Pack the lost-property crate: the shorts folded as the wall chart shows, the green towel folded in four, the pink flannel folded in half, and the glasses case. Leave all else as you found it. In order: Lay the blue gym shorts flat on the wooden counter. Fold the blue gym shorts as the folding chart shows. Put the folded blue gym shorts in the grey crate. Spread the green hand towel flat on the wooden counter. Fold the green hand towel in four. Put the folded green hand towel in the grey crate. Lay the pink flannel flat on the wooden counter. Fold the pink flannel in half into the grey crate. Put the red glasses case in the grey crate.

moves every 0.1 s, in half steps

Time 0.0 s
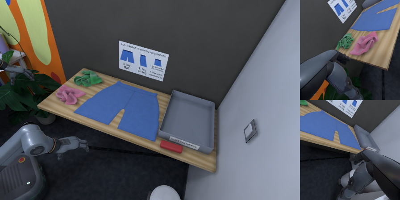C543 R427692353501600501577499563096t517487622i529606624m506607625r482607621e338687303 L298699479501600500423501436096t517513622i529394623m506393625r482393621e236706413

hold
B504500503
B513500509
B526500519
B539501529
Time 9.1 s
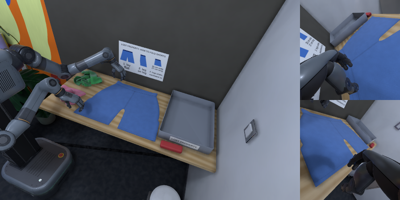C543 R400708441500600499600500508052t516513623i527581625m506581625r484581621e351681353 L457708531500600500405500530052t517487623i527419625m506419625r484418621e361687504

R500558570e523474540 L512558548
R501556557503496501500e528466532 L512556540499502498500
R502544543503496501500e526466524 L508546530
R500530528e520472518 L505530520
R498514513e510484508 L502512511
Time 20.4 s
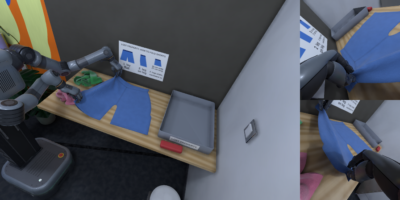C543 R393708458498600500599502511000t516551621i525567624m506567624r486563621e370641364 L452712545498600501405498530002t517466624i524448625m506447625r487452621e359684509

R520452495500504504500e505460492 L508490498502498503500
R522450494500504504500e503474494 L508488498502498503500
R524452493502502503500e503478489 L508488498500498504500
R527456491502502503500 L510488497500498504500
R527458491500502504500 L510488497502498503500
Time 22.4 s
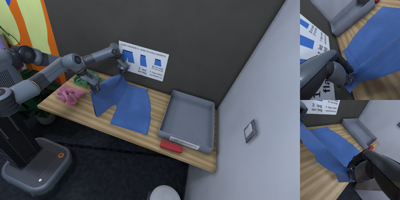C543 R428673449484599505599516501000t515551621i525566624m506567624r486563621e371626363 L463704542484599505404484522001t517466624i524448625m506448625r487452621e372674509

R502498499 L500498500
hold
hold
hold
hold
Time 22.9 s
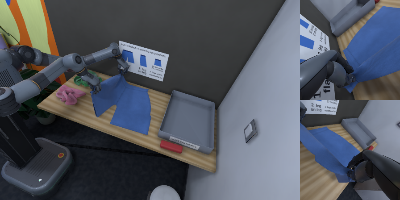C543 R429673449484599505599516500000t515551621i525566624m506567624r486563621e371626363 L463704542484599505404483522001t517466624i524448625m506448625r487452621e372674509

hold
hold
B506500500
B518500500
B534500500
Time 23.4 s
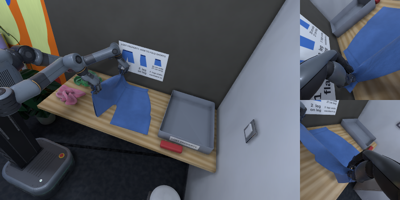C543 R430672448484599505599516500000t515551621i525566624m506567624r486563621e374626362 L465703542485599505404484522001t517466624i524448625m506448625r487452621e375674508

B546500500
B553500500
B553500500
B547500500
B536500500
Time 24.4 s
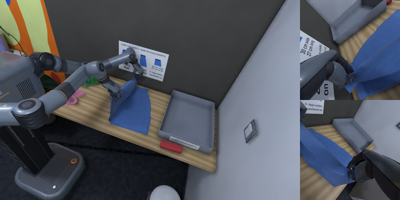C543 R461673437484599505599516500000t515551621i525566624m506567624r486563621e403626352 L495703531484599505404483522001t517466624i524448625m506448625r487452621e405674497

hold
hold
hold
hold
hold
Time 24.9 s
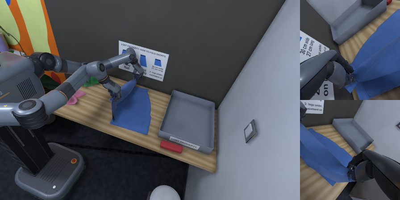C543 R461673437484599505599516500000t515551621i525566624m506567624r486563621e403626352 L496704531484599505404483522001t517466624i524448625m506448625r487452621e405674497

hold
hold
hold
hold
hold
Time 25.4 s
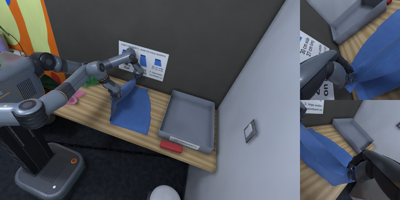C543 R461673437484599505599516500000t515551621i525566624m506567624r486563621e403626352 L496704531484599505404483522001t517466624i524448625m506448625r487452621e405674497

hold
hold
hold
hold
hold
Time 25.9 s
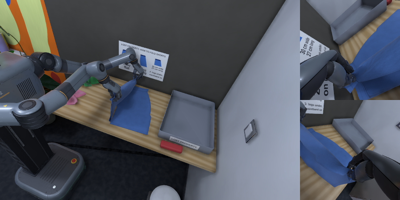C543 R461673437484599505599516500000t515551621i525566624m506567624r486563621e403626352 L496704531484599505404483522001t517466624i524448625m506448625r487452621e405674497

hold
hold
hold
hold
hold
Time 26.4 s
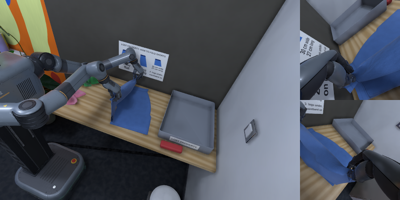C543 R461673437484599505599516500000t515551621i525566624m506567624r486563621e403626352 L496704531484599505404483522001t517466624i524448625m506448625r487452621e405674497

hold
hold
hold
hold
hold
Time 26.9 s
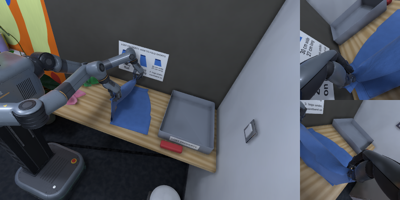C543 R461673437484599505599516500000t515551621i525566624m506567624r486563621e403626352 L496704531484599505404483522001t517466624i524448625m506448625r487452621e405674497

hold
hold
L499500498
R496498498 B501500501
R495498499 L497500499 B502500502
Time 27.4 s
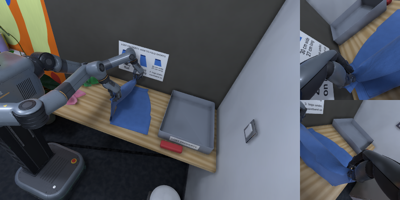C543 R461673437484599505599516500000t515551621i525566624m506567624r486563621e404626351 L496704530484599505404483522001t517466624i524448625m506448625r487452621e405674497

R495500499 L495498499 B504500504
R492500498 L495498499 B505500505
R491500496500502500500 L495500499500502500500 B506500507
R491500496 L494500494 B506500507
R487498494500502500500 L493500492500502500500 B507500508
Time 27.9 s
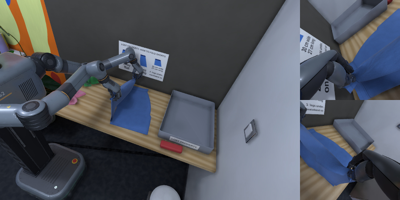C543 R461673438484599505599516501000t515551621i525566624m506567624r486563621e407626351 L494704532484599505404483521001t517466624i524448625m506448625r487452621e404675498

R486498492500504500500 L494500490500504500500 B508500508
R485498490 L497500488 B509500509
R485500490500504500500 L496500486500504500500 B510500510
R484500489 L494500485 B511500511
R481498488500504500500 L494498485500504500500 B512500512
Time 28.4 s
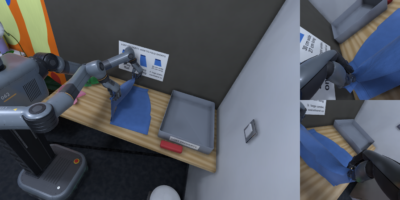C543 R461673439484599505599516502000t515551621i525566624m506567624r486563621e414626348 L493704533484599505404484521001t517466624i524448625m506448625r487452621e404677498

R479498489500504500500 L495498484500504500500 B513500513
R480498486498504501500 L496498481500504500500 B513500514
R479500484498506501500 L495500480500506500500 B514500514
R476500484500506500500 L495500480500506500500 B515500514
R477500481500506500500 L494500478501506502500 B515500515
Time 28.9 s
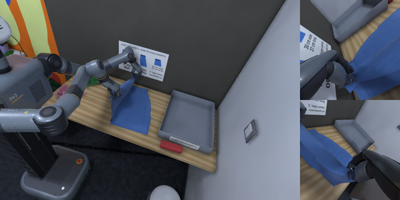C543 R460673440484599505599516502000t515551621i525566624m506567624r486563621e424626346 L493704534485599505403484520001t517466624i524448625m506448625r487452621e405680499

R477500481501506502500 L496500477501506502500 B515500516
R475498482499506503500 L496498477500506500500 B516500517
R475496482498506501500 L495498475500506500500 B517500517
R475498482500506500500 L496500474500506500500 B517500517
R476500479500506500500e500494484 L498502473500506500500 B517500517
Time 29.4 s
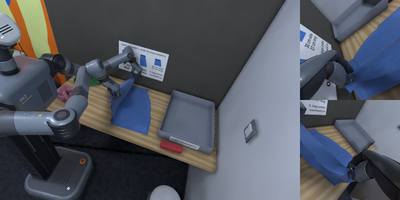C543 R460673440484599505599516502000t515551621i525566624m506567624r486563621e436627345 L492703534484599505403483520001t517466624i524448625m506448625r487452621e405682499

R475500478500506500500 L497500472500506500500 B517500517
R473498479498506501500 L495498473500508500500 B517500518
R473498479498506501500 L495498473500508500500 B517500518
R474498480500506500500 L495500473500506500500 B517500518
R476498479500508500500 L497500472500506500500 B517500517
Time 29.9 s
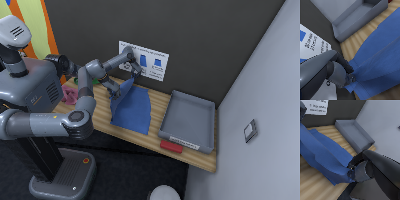C543 R460673440483599505599516503000t515551621i525566624m506567624r486563621e449626344 L491704534484599505403484520001t517466624i524448625m506448625r487452621e406685499

R475500478500508500500 L499498470500508500500 B517500517
R475500478500506500500 L499498470500508500500 B517500517
R475498478500506500500 L499500470500506500500 B517501518
R476498479498506501500 L498500473498506501500 B517501517
R476500479498506501500 L498500473498506501500 B516500516
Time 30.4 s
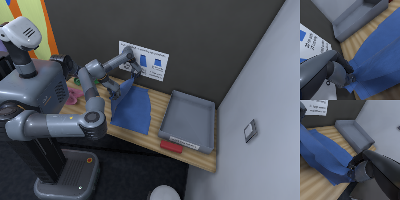C543 R460673440484599505599516503000t515551621i525566624m506567624r486563621e462627346 L491703534484599505403483519001t517466624i524448625m506448625r487452621e407688499

R478500478500508500500 L502500471500508500500 B516500514
R480498477500508500500 L502498471500508500500 B515500515
R481498479498506501500 L501498474500506500500 B515500515
R478500483498506501500 L500500477500506500500 B514500514
R478500483500506500500 L498500478500506500500 B513500513
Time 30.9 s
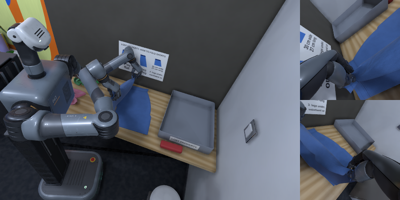C543 R460673439483598505599517502000t515551621i525566624m506567624r486563621e473628349 L492704533484599505403484520001t517466624i524448625m506448625r487452621e409690499

R483498482500506500500 L498500478500506500500 B512500513
R483498482500504500500 L500498477500506500500 B512500512
R484498484500504500500 L501498478 B512500511
R486500485500506500500 L503500482501504502500 B511500510
R489500486 L503500482501506502500 B509500509
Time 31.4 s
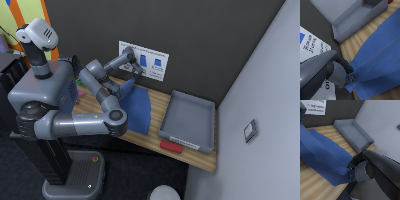C543 R460673438484599505599516502000t515551621i525566624m506567624r486563621e481628352 L493704532484599505404483520001t517466624i524448625m506448625r487452621e410691499

R487498487500504500500 L503500485 B508500509
R488498488500504500500 L501500486500504500500 B507500508
R489498490500504500500 L501498486 B507500507
R494500490 L504500486500504500500 B506500505
R497500490498502501500 L505500488 B505500504
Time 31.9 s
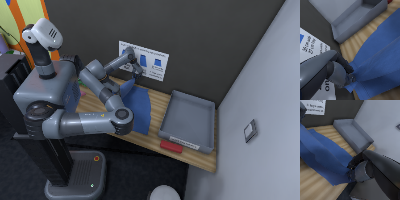C543 R460673438484598506599516501000t515551621i525566624m506567624r486563621e487629354 L494704531484599505404483521001t517466624i524448625m506448625r487452621e411691499

R497500490498504501500 L506500490500502500500 B503500503
R494498494 L503498494500502500500 B502500502
R495498496 L501498495
R498498497 L502498496500502500500
L505500497
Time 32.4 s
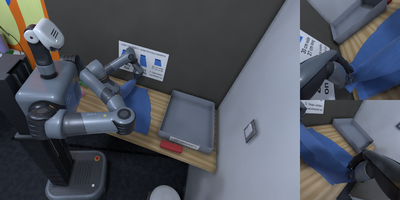C543 R461673437483598505599517500000t515551621i525566624m506567624r486563621e488629355 L495704530484599505404483522001t517466624i524448625m506448625r487452621e412692499

R501500495500502500500 L503500498
hold
hold
hold
hold
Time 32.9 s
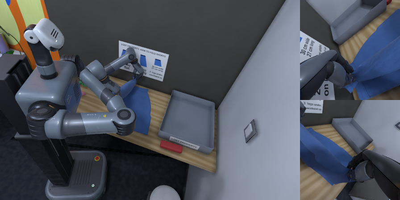C543 R461673436483598505599517499000t515551621i525566624m506567624r486563621e488629354 L495704530484599505404483523001t517466624i524448625m506448625r487452621e412691499

hold
hold
hold
hold
hold
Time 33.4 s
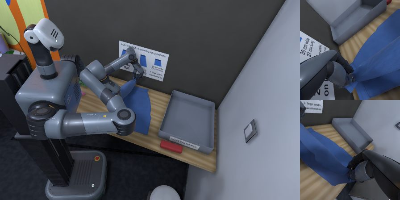C543 R461673436483598505599517499000t515551621i525566624m506567624r486563621e488629354 L496704530484599505404483523001t517466624i524448625m506448625r487452621e412692499

R508502498499500503500e503494489 L503500498501500502500
R519504496e501482483 L506502499
R533506492500502504500e502476471 L510506501503498505500
R542510489501504506500e501472462 L514508501504498507500
R551514488502506508500e499470459 L520508498504498507500
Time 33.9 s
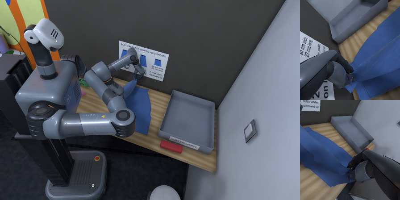C543 R467675435480598505598520498000t515551621i525566624m506567624r486563621e488624349 L497705530480598507404479521001t517466624i524448625m506448625r487452621e414691500

R557516487501506509500e501488458 L521510497504498507500
R558518484502506511500e500512461 L520512498503498510500
R556522485502506511500e500520465 L520514498503498510500
R555526486502506508500e500520468 L520514498505498509500
R553526487502506508500e498516473 L518512499505498509500
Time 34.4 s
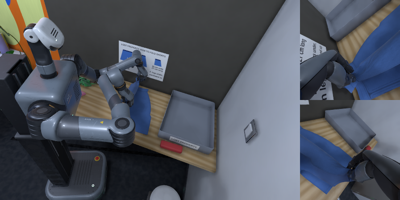C543 R481680432472596508596529493000t515551621i525566624m506567624r486563621e488626339 L503708529472596509406471518001t517466624i524448625m506448625r487452621e419688501

R550528487501506509500e498518478 L516512500505496509500
R548528488501506509500e499520479 L516514500505496509500
R547530489503506510500e499522479 L517514497504498507500
R546532487502506511500e497532483 L515514498502498508500
R542532489501504509500 L515514498503498510500
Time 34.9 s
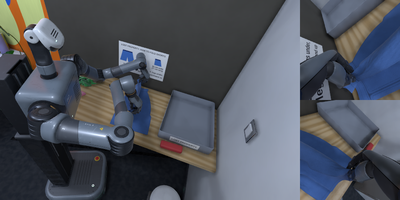C543 R493687430464593511592537490000t515551621i525566624m506567624r486563621e488632334 L506712529465593512408464515001t517466624i524448625m506448625r487452621e425686501

R541532490501504509500 L514514501505498509500
R538536489501506509500 L513516499504498507500
R536538490501506509500 L512516500504498507500
R534540491500506507500 L512516497504498507500
R534542491500506507500 L512516500504498507500
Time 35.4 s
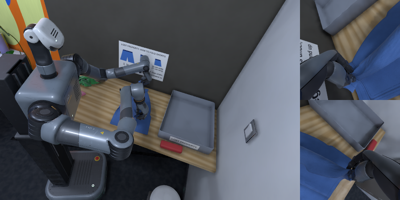C543 R503697427457589513588545486000t515551621i525565623m506567624r486563621e487638333 L510716529458590514411456512001t517466624i524448625m506448625r487452621e430684500

R532544491500506507500 L512516500504498507500
R532546491500506507500 L512518500504498507500
R530550492500504507500 L511518498504498507500
R528552493501504509500 L509518499504500507500
R527556491501506509500 L509520499504500507500
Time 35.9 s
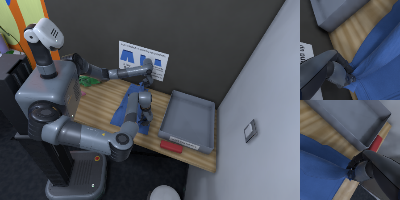C543 R511710426450585515584552482000t514551621i525565623m506567624r486563621e486644335 L513721528451586516414449508001t517466624i524448625m506448625r487452621e434682499

R525556492500506507500 L509520499504498507500
R521552492499506505500e498518513 L507516500503498505500
R518546494499504505500 L505514501503498505500
R513534495499502505500 L504512502
R509526495499502503500 L503508501502500503500
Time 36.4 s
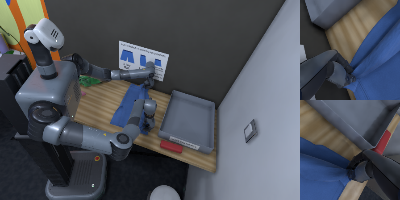C543 R517723425446582517579557479000t514551621i525565623m506567624r486563621e486649339 L515726528446582517417445505001t517466624i524448625m506448625r487452621e438682498

R504514495
hold
R500502496498502501500
hold
hold
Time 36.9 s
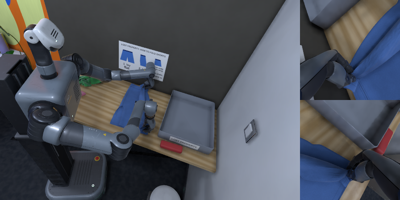C543 R517724425445582518579558478000t514551621i525565623m506567624r486563621e486650339 L515726528445582518417444505001t517466624i524448625m506448625r487452621e439681498

hold
R502502496t508528482 L501500502t505460480
R505504497t505515491i499491497m500493497r500504501 Lt503472488i499514493m500503497r499493501
R505506497499500498500t503487501i500503500m500503499r499510501 L503500501t500499498i501491501m500487500r498482502
R505506497t503471503i501512501m500510500r499514500 Lt499519500i502479500m500479500r498473501
R505504497t502464503i501515502m500512501 L502500499t499524501i502476499r498480499
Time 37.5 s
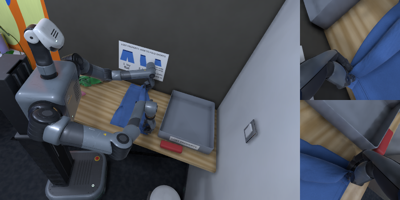C543 R518726424446582517579557478013t517540622i526568624m506571624r485573622e486651340 L516727528445582518418444505014t517467623i525439626m506436625r486435622e439681498

R504502500t500474501m500508501 L502500496t500520500i502480498m500485500
R503502501t500488500i500504500r500502500 Lt500507500i501491499m500492500r499494499
Rt500497500r500501500 Li500498500m500496500
Li500501500
L500500500t500499500
hold
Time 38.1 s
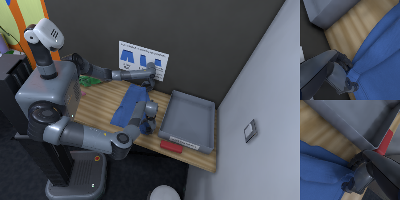C543 R519726424446582517579557478047t517515624i526579625m506579625r485578621e485651340 L516727528445582518417444505047t517485624i526422624m506422625r485422621e440681497

hold
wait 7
R502492499t500495500i500505500m500506500r499506500 L499488498498500497500t500505500i501495500m500494500r499494500
R503482498501500497500t500493500i501507500m500508500r499508500 L501476497499498494500t500511500i501489500m500489500r499488500
R506472499500500496500 L500462493499496491500t500516500i501485500m500485500r499485500
R507468500499500494500 L500452488500494488500r499489500
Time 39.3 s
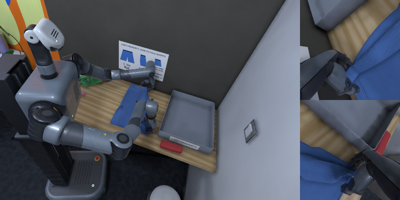C543 R519724424447583517580556478058t517510624i527584625m506585625r484585621e486650339 L516723527448583517416446505062t517492624i527414625m506413625r484413621e438681498

R506476503499500494500 L495458484501490486500
R501486506499500494500t500499500 L488470479501486486500
R499492510497500495500 L478478471501482486500m500499500
R501496513498502497500 L471482463504480486500
R502498515498502497500 L463484457504478486500
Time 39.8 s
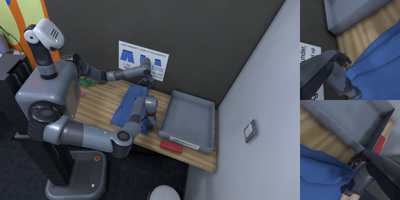C543 R521719426452586516583551476062t517507624i527586624m506586625r484586621e486648341 L513714520459590512409460491080t517502624i528406625m506405625r483405621e430688497

R500498516498502497500 L459486450504478486500
R500496519498502497500 L456488445504480486500
R500496519498502497500 L454490441505480488500
R499498522499500494500 L452492438505478488500
R501500521499500494500 L452494435502478487500
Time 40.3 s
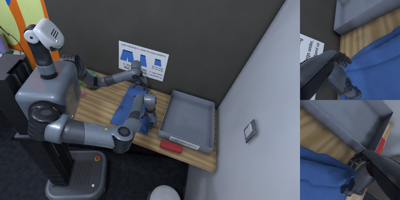C543 R521718431454588515584548474062t517507624i527586624m506586625r484586621e487647346 L502711507469595509408472474080t517502624i528406625m506405625r483405621e415698489

R500498519498502497500e502492522 L456494433502480487500
R498498520498502497500 L460496436504480486500
R498498520 L468498438505480488500
R499500517498500497500 L472500437503478489500
R499500514498502497500 L477502434501478490500
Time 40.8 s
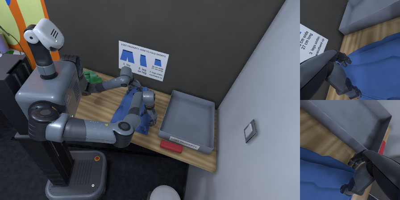C543 R521718436458590514585544473062t517507624i527586624m506586625r484586621e487646352 L491709487481598506413486453080t517502624i528406625m506405625r483405621e404704479

R497502515500500496500 L482506430499480491500
R499502517500500496500 L484508426499480491500
R497502518 L486510422499478491500
R495502519499500498500 L488514421499478494500
R496504516498500497500 L488518421499478494500
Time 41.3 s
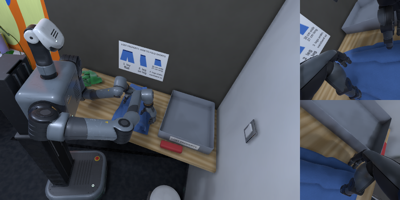C543 R520719441460591513586542472062t517507624i527586624m506586625r484586621e486647356 L487712467488599502423493436080t517502624i528406625m506405625r483405621e400706469

R496506516 L490520424499478491500
R496506514501500497500 L492522431499480491500e491502468
R496508514501500497500 L493524437499480491500e493502472
R497510511500500496500 L494526446499478491500e492502470
R498510508 L494530459499478491500
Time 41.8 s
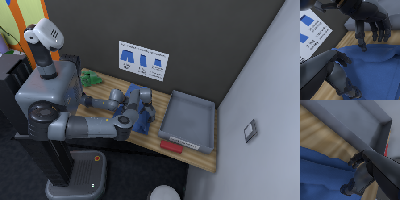C543 R519721445463592513588539472062t517507624i527586624m506586625r484586621e485648360 L485718449496600501438498422080t517502624i528406625m506405625r483405621e397708460

R499512505499500498500 L495532473498480492500
R499518503499500498500 L498536485499488494500
R498522501 L499540494
R498520501 L501536497
R500518500 L499528498
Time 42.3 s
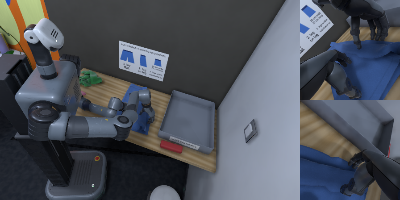C543 R519725446464593512588538472062t517507624i527586624m506586625r484586621e484650362 L485727445501600500445500416080t517502624i528406625m506405625r483405621e393707457

L498516501
hold
L500500500
hold
R500500500
R499502498
R497504499
